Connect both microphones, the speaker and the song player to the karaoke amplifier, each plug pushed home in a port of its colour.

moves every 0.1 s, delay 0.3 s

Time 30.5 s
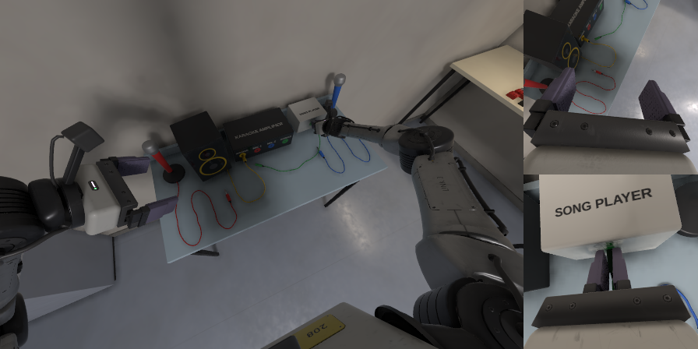C564 R570669405469565570592500540010e606589313 L454574282553567552566506425094e380595220

hold
hold
hold
hold
hold
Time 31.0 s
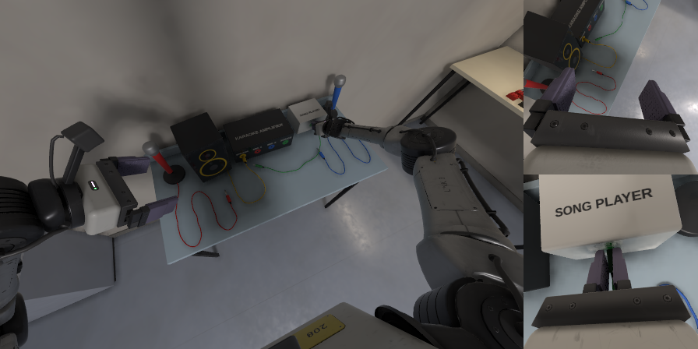C563 R570669404470565570592500540010e607590311 L454574282553567552566506425094e380595219

hold
hold
hold
hold
hold
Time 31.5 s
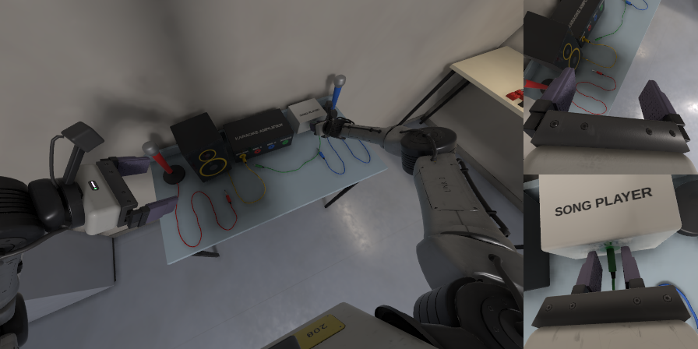C563 R570669404470565570592500540034e607590311 L454574282553567552566506425094e380595219

hold
R501495497
R503488494
R507479486500498500500
R508472478501495500494
R504473468501491501500
R495480460500487501500
